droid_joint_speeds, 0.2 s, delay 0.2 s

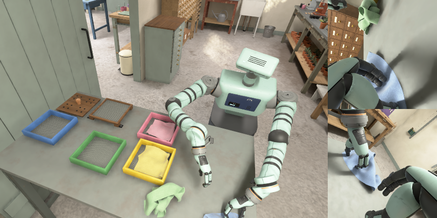R joints 92 53 -52 77 92 -68 31, 724 -136 107, 14 8 -99, 84 52 16, 40, tips 13 13 104, 18 66 105, 3 65 105. L joints 98 10 -10 19 63 -64 -47, 795 21 13, 37 10 -92, -38 92 -5, 40, tips 12 -13 104, 17 -65 105, 4 -66 105. Torso joints 112. Base. Camera 1217 -186 858, -74 -22 -63, -32 95 4

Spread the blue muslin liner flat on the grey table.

[0.00, 0.00, 0.00, -0.01, 0.00, 0.00, 0.00, 0.51, 0.000, 0.000, 0.000, 0.000, 0.000, 0.000, 0.000, 0.000, 0.000, -0.26, 0.05, -0.02, 0.52, -0.02, -0.21, 0.25, 0.50, 0.000, 0.000, 0.000, 0.000, 0.000, 0.000, 0.000, 0.000, 0.000, 0.000, 0.000, 0.000, 0.00]
